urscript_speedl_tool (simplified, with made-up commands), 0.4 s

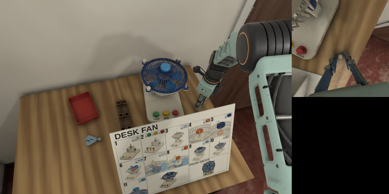R 290 782 528, 0 100 0, 63 1 78, 28. Base. Camera 807, 4 81 58, 100 -4 0

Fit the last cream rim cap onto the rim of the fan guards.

speedl(in_tool([0.000, 0.000, 0.000, 0.00, 0.00, 0.00]), a=5)
rq_move(255)
set_base([0.000, 0.000, 0.000])
